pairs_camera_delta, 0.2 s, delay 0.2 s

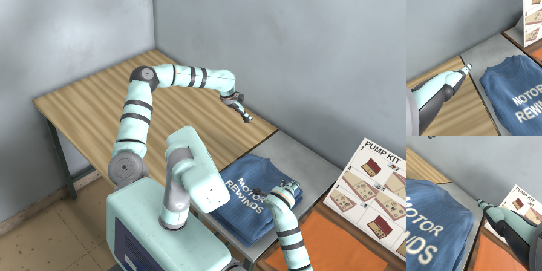R 270 229 1296, -10 53 84, 70 -56 43, 25, tips 46 87 63, 22 121 81, 4 128 85. L 123 -30 1392, -9 97 20, -58 11 -81, 24, tips 46 -87 63, 22 -119 84, 4 -128 86. Base. Camera 1174, 5 -72 -69

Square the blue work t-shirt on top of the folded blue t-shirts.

R: position x=-17 y=+31 z=+23 rotation rx=+6.4 ry=+5.7 rz=-4.1 grip=-1 thumb thumb_x=+0 thumb_y=+0 thumb_z=+0 | L: position x=+0 y=+0 z=+0 thumb thumb_x=+0 thumb_y=+0 thumb_z=+0 index index_x=+0 index_y=-2 index_z=-3 | base forward=+0 left=+0 turn_left=+0.0
